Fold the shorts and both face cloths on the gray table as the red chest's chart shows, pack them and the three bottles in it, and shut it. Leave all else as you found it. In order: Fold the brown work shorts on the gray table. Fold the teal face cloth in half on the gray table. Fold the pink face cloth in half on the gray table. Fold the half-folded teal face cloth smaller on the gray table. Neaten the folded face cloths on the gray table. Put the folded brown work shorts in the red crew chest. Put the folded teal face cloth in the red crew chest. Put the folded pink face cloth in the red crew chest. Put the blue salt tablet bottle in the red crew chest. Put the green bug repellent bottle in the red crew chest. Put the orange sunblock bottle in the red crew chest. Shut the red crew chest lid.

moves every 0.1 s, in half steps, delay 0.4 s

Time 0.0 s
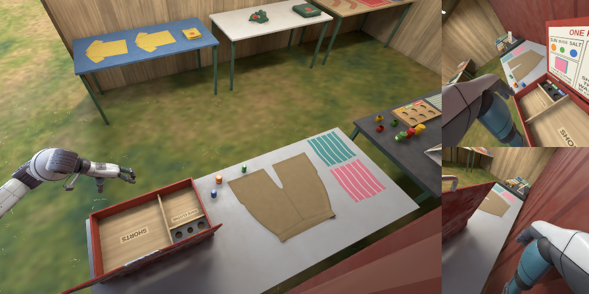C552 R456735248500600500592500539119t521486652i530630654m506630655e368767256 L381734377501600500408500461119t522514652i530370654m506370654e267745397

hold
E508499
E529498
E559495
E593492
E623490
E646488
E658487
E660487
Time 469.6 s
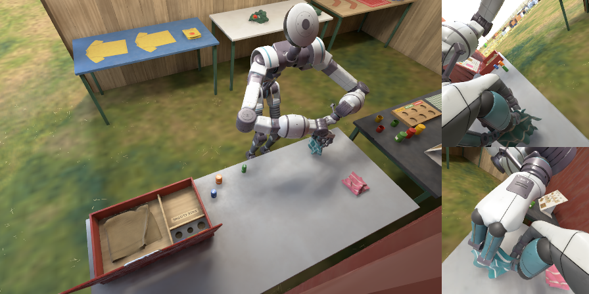C552 R673802497499600499595502530000t522551651i530570654m506567653e537743492 L667802517496599487595507529000t521450652i529430654m506430654e765780609

R502466480500494500500 L500466479500494500500
R502468480 L499468481500494500500
R502474483499496502500 L498474483
R501478485499496502500e506482497 L497476485498496499500
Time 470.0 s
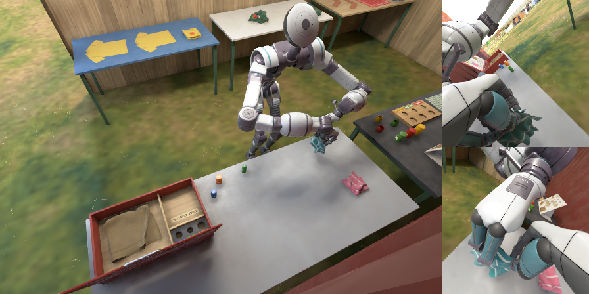C552 R674793494499600499594502534000t522551651i530570654m506567653e540740491 L667793512497599486594507533000t521450652i530430654m506430654e765776604

L499486490
R500494496
hold
hold
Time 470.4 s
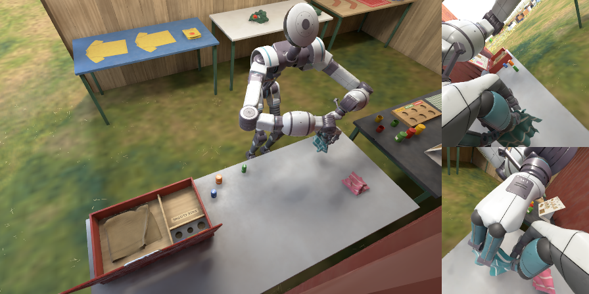C552 R675788490498600499593502537000t522551651i530570654m506567653e541738491 L666787509497599487593507536000t521450652i530430654m506430654e764774600

hold
hold
hold
hold
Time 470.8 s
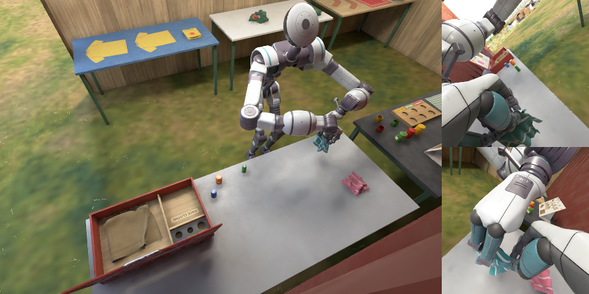C552 R675786489498600499592502538000t522551651i530570654m506567653e541736490 L666786508498599486592507537000t521450652i530430654m506430654e764773599

hold
hold
hold
hold
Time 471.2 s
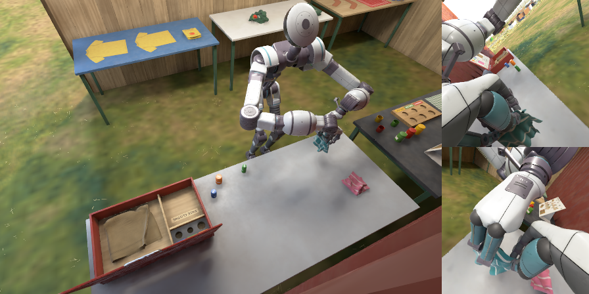C552 R675786489498600499592502538000t522551651i530570654m506567653e541736490 L666786508498599486592507537000t521450652i530430654m506430654e764773599

hold
hold
B500499500
B500497500
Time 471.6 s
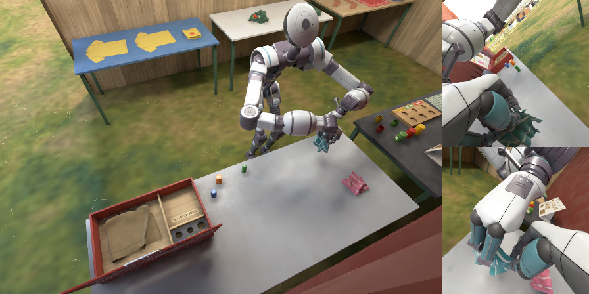C552 R675786489498600499592502538000t522551651i530570654m506567653e541736490 L666786508498599486592507537000t521450652i530430654m506430654e764773599

B500495500
B500494500
B500492500
B500490500
B500488500
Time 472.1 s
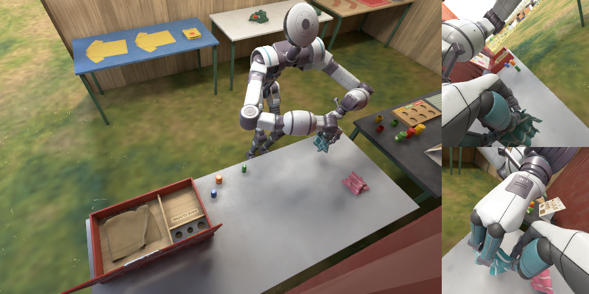C552 R675786489498600499592502538000t522551651i530570654m506567653e541736490 L666786508498599486592507537000t521450652i530430654m506430654e764773599

B500487500
B500485500
B500483500
B500481500
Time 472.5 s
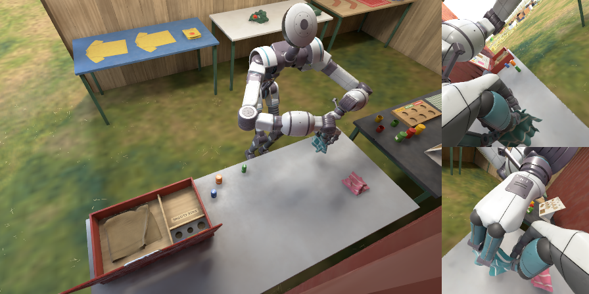C552 R671786488498600499592502538000t522551651i530570654m506567653e537736488 L663786506498599486592507537000t521450652i530430654m506430654e760773597

B500480500
B500478500
B500476500
B500475501
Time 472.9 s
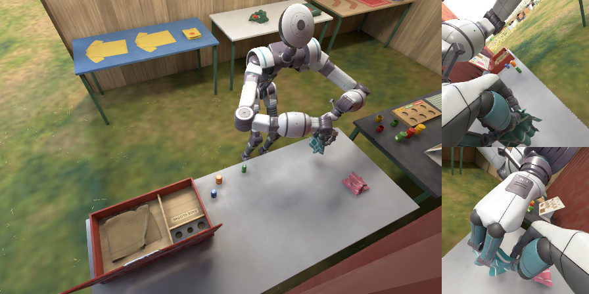C552 R666786486498600499592502538000t522551651i530570654m506567653e532736487 L658786504498599486592507537000t521450652i530430654m506430654e755773596

B500474501
B500472500
B500471500
B500470500
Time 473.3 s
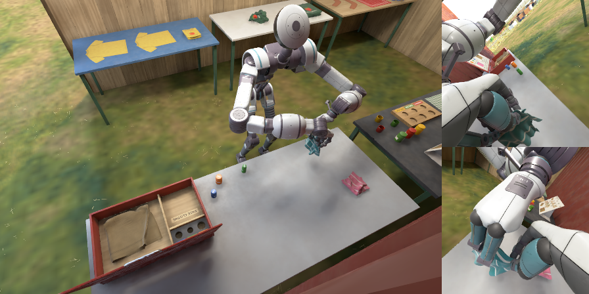C552 R657786482498600499592502538000t522551651i530570654m506567653e522736482 L648786500498599486592507537000t521450652i530430654m506430654e745773591

B500468500
B500467500
B500466500
B500465500
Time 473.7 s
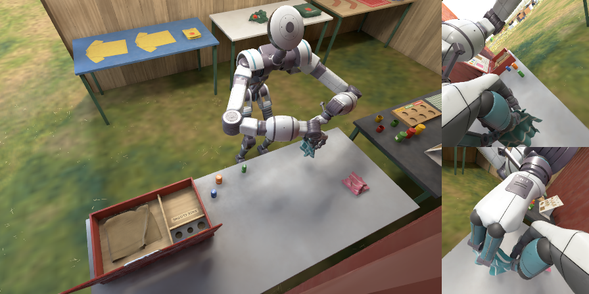C552 R648786478498600499592502538000t522551651i530570654m506567653e514736479 L639786496498599486592507537000t521450652i530430654m506430654e737773588

B500463500
B500462501
B500462501
B500461500
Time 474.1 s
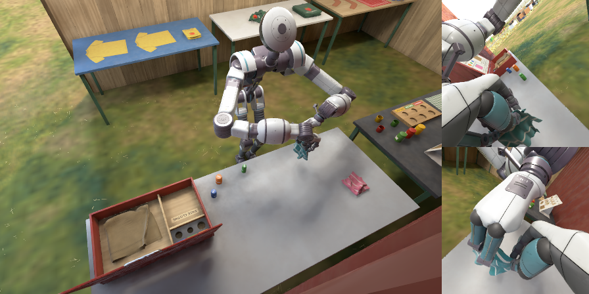C552 R634786472498600499592502538000t522551651i530570654m506567653e499736472 L625786491498599486592507537000t521450652i530430654m506430654e721773582

B500460500
B500459500
B500459500
B500458500
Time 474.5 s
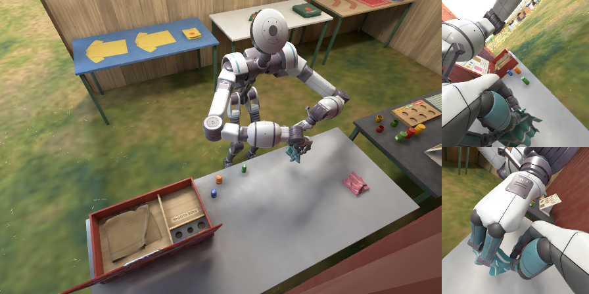C552 R620786466498600499592502538000t522551651i530570654m506567653e484736466 L611786485498599486592507538000t521450652i530430654m506430654e707773576

B500458500
B500457501
B500457500
B500456500
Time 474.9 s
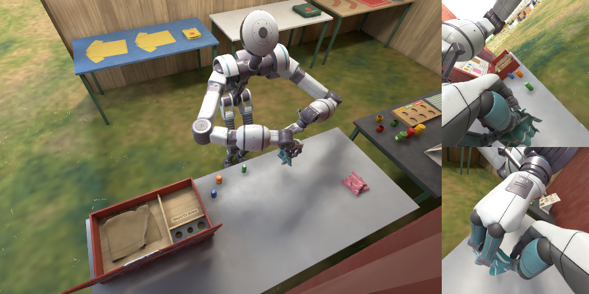C552 R606786461498600499592502538000t522551651i530570654m506567653e473736461 L598786479498599486592507538000t521450652i530430654m506430654e695773571

B500456500
B500456501
B500456501
B500456500
